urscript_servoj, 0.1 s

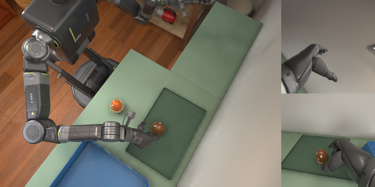R joints 64 56 -53 94 70 -51 56, 605 -249 106, 12 59 -80, 98 -21 -1, 48, tips 15 3 124, 15 90 126, 6 43 74, -10 41 66, -22 40 59. L joints 42 21 -8 130 -2 -58 105, 544 210 409, 79 -59 17, -53 -80 -28, 96, tips 15 12 123, 21 -106 124, 4 -106 125, -13 -107 122, -28 -104 102. Torso joints 240. Base. Camera 620 -380 986, -16 28 -95, 87 49 0
servoj([1.1119, 0.9803, -0.9252, 1.6337, 1.2205, -0.8913, 0.9799]) # right
rq_move(127) # right
set_thumb([0.015, 0.003, 0.124]) # right
set_index([0.015, 0.090, 0.126]) # right
set_middle([0.006, 0.043, 0.074]) # right
set_ring([-0.010, 0.041, 0.066]) # right
set_little([-0.022, 0.040, 0.059]) # right
servoj([0.7331, 0.3644, -0.1350, 2.2646, -0.0297, -1.0081, 1.8382]) # left
rq_move(0) # left
set_thumb([0.015, 0.012, 0.123]) # left
set_index([0.021, -0.106, 0.124]) # left
set_middle([0.004, -0.106, 0.125]) # left
set_ring([-0.013, -0.107, 0.122]) # left
set_little([-0.028, -0.104, 0.102]) # left
set_torso([0.240])
set_base([0.000, 0.000, 0.0000])

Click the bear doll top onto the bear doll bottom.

servoj([1.0959, 0.9281, -0.9390, 1.5840, 1.1238, -0.8589, 1.0428]) # right
set_thumb([0.015, 0.004, 0.124]) # right
set_middle([0.006, 0.043, 0.075]) # right
set_little([-0.021, 0.040, 0.059]) # right
servoj([0.7323, 0.3652, -0.1342, 2.2674, -0.0286, -1.0084, 1.8384]) # left
set_base([0.000, 0.000, -0.0002])
